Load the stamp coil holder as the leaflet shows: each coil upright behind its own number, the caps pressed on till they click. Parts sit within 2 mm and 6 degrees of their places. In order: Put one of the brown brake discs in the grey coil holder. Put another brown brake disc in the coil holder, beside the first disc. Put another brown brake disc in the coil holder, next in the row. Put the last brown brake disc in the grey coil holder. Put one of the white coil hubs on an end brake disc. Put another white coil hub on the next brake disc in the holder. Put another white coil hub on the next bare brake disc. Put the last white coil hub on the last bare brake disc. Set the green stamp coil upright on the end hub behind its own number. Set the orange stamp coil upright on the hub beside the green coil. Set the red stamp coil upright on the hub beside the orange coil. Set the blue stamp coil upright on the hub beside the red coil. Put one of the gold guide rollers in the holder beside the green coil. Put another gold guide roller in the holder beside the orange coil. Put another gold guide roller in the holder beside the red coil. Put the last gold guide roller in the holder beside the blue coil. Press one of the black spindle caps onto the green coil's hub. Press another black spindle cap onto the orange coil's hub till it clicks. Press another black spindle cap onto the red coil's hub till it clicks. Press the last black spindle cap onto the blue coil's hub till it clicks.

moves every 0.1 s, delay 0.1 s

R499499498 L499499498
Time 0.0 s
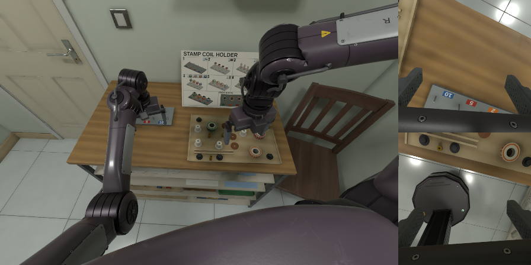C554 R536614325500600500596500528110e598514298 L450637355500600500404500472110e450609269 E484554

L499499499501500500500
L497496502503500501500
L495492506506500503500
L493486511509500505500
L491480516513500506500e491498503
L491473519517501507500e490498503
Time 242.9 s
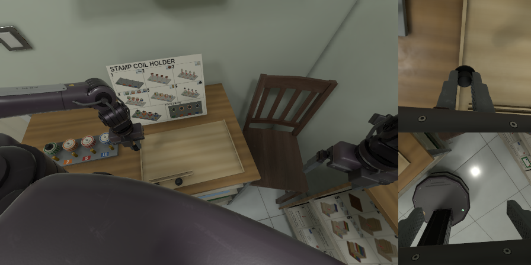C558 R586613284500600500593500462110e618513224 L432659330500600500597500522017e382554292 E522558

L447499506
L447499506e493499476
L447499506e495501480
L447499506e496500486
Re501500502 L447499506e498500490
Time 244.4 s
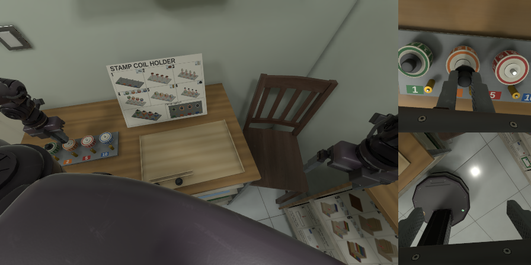C558 R586613284500600500593500463110e619514224 L351664341500600499597500522017e379552284 E522558

L500507498
hold
hold
hold
L501499499
hold
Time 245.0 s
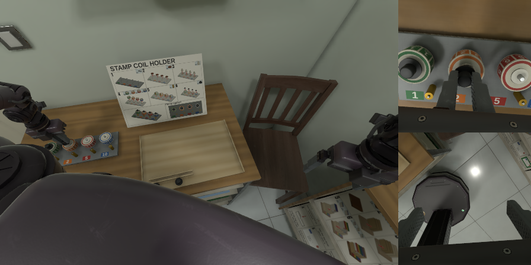C558 R586613284500600500593500462110e619514224 L351667341500600500597500522017e380553286 E522558

hold
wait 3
L502498498
hold
hold
hold
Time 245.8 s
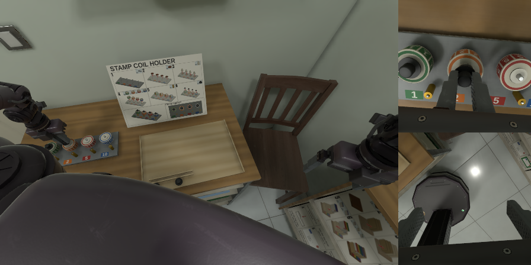C558 R586613284500600500593500462110e619514224 L351667341500600500597500523017e380553286 E522558

L501500499
L501502498
L501502498
L501502499
L501502499
L500503499
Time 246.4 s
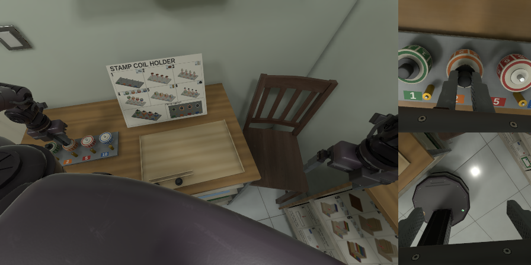C558 R586613284500600500593500462110e619514224 L352668341500600500597500523017e380554287 E522558

L500503498
L500504498
L501504498
L501506498
L501507498
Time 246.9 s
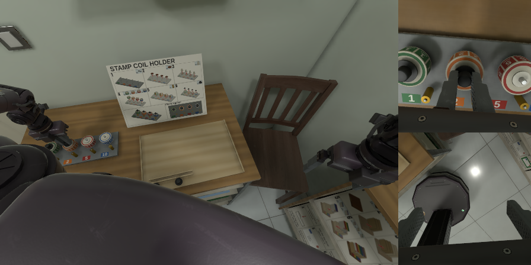C558 R586613285500600500593500462110e619514224 L351670341500600500597500523017e380554288 E522558

hold
L500505498
L500503498
L500500498
L500498498
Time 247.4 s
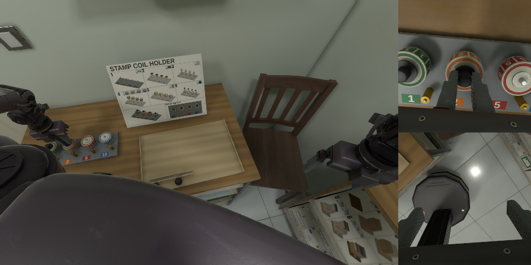C558 R586613285500600500593500462110e618513225 L351670341500600500597500523017e380554288 E522558

L500497498
L500496498
hold
hold
hold
hold
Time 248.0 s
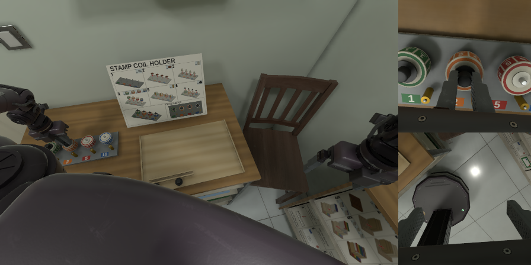C558 R586613284500600500593500462110e619514223 L352670340500600500597500522017e381554287 E522558

L501497498
L501498498500500500512
hold
hold
hold
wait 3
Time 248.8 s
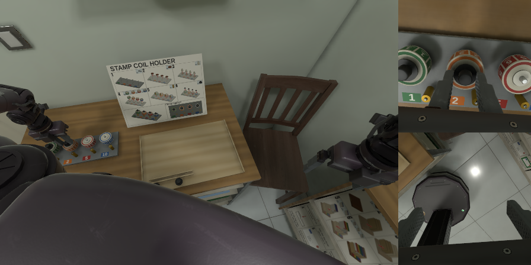C558 R586613284500600500593500462110e619514224 L351669341500600500597500522029e381554287 E522558

hold
hold
hold
L501488498
L503478498
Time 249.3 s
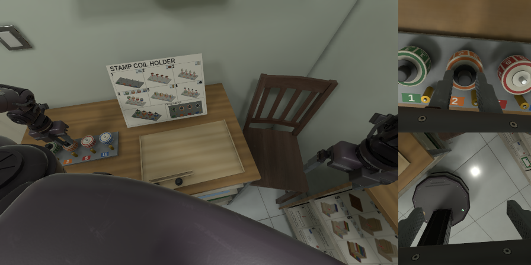C558 R586613284500600500593500462110e619513224 L352669340500600499597500522029e381554287 E522558

L512476495
L524481491
L536487487
L545493485e493497478
L549497484e496500481
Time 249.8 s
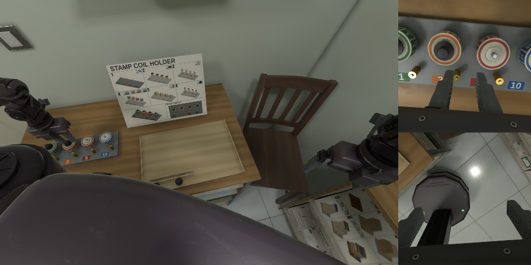C558 R586613284500600500593500462110e619514224 L364660337500600500597500522029e377550276 E522558

L550499484
L550499483
L550499483
L549499483
L549499483e499504500
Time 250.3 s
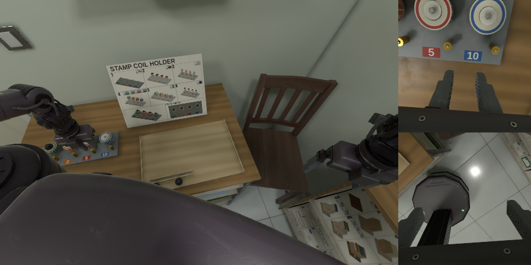C558 R586613285500600500593500462110e619513224 L391659328500600500597500522029e375549268 E522558

L550499483
L549499484
L549500483
L549500483
L550499483
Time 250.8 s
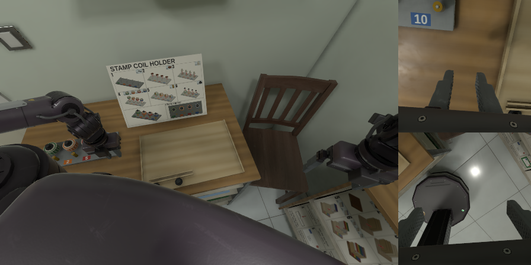C558 R586613285500600500593500462110e619513224 L418659320500600500597500522029e376550272 E522558

L550499483
L549499484
L549499484
L549499483
L549500483e528510550
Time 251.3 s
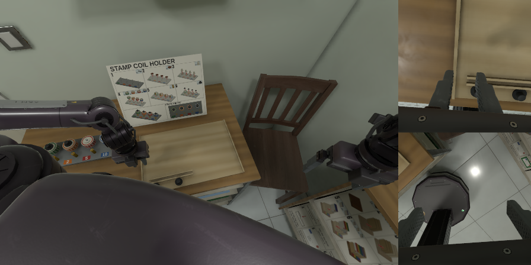C558 R586613285500600500593500462110e619513224 L445659311500600500597500522029e381554290 E522558

L549500483e537510552
L548500485e544512550
L547505484e549516545
L543512485e552517538
L531519488
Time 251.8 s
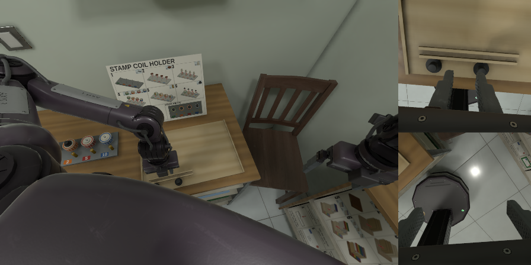C558 R586613284500600500593500462110e618513224 L471661303500600500598500522029e402561316 E522558

L519524492
L507521496
L501515499
L499507499
L499502499
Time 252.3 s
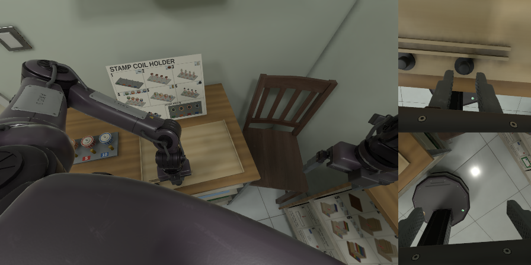C558 R586613284500600500593500462110e618514224 L478672300500600500597500522029e415569323 E522558

hold
hold
hold
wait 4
L499500500
hold
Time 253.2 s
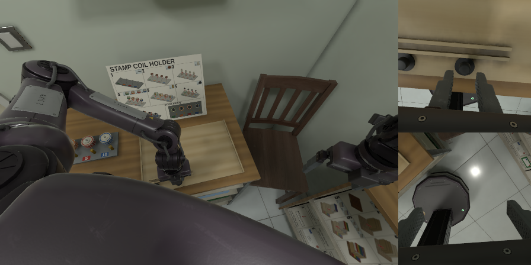C558 R586613284500600500593500462110e618514224 L478672300500600500597500522029e415569323 E522558

hold
hold
L499508499
L499517499
L500519499
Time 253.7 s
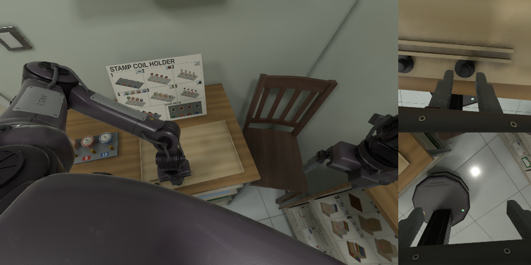C558 R586613284500600500593500462110e618514224 L478675300500600500597500522029e415569323 E522558

L500516499
L500509499
hold
hold
L499500499500500500471
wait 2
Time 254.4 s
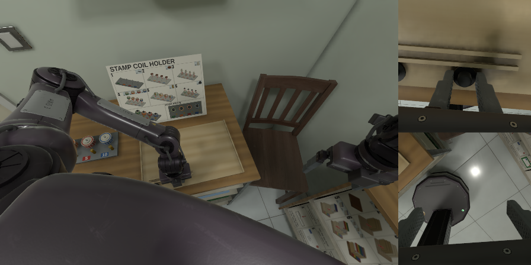C558 R586613284500600500593500462110e618514224 L478680300500600500597500522029e417573322 E522558

hold
hold
hold
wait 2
L499488499
L498475500
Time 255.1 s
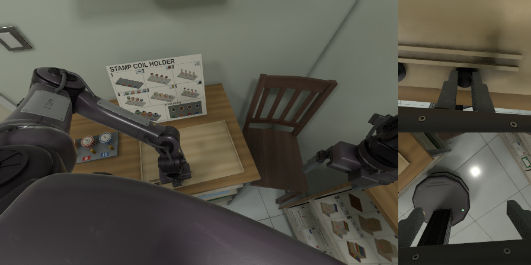C558 R586613284500600500593500462110e618514224 L478681300500600500597500522017e417573322 E522558

L494465502e489481500
L487460504e481475496
L476464509
L466473513
L458485516
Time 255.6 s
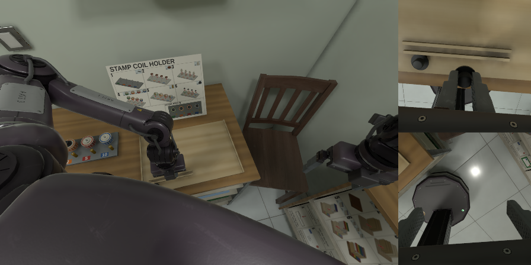C558 R586613284500600500593500462110e618514224 L472663303500600500597500522017e406562319 E522558

L454494518
L453499519
L453500519
L453499519
L453499519
